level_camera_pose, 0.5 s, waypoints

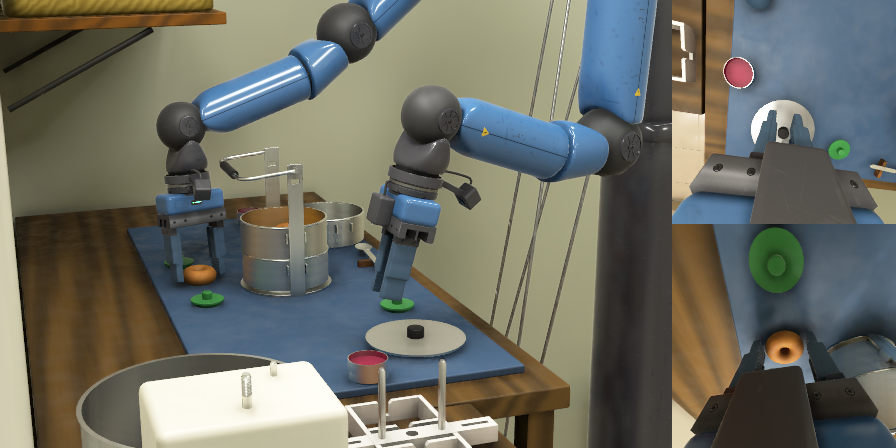R -222 492 1586, 8 99 -12, 84 0 54, 60. L 59 427 1294, -25 97 -8, -30 0 95, 22. Base. Camera 523, 0 26 97, 100 1 0
R445623647508599488584500554060 L515607574475597492470500595022 B500500500

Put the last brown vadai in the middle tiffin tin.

R445623647508599488584500554057
